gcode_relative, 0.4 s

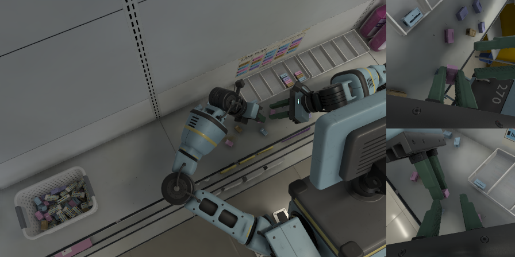R 437 29 1097, 37 61 -70, 83 -56 -5, 31. L 443 76 1068, -33 -61 -72, -63 -42 65, 16. Base. Camera 177 485 2136, 30 -16 -94, -44 -90 1

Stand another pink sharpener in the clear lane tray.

T1 G91 G1 X-10.1 Y16.8 Z2.6 A1.4 B-3.7 C3.2 S30.7
T2 G91 G1 X-2.0 Y3.2 Z1.7 A2.8 B12.3 C11.6 S11.9
